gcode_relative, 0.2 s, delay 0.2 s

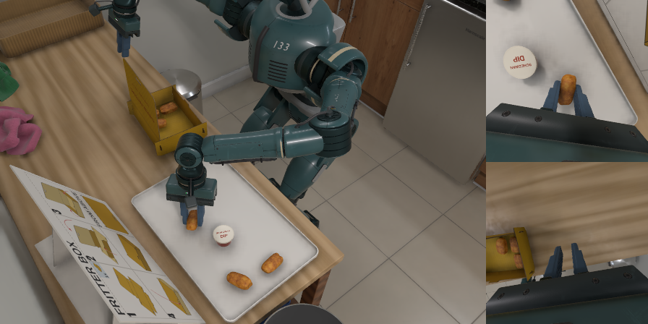R 427 -319 979, 22 -3 -98, 0 -100 3, 18. L 560 265 870, 14 14 -98, 69 -72 0, 26. Base. Camera 841 818 1777, -41 -52 -75, -80 60 1

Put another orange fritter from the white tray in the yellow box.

T2 G91 G1 X-21.6 Y-43.0 Z12.4 A-0.1 B-0.1 C-5.9 S25.4
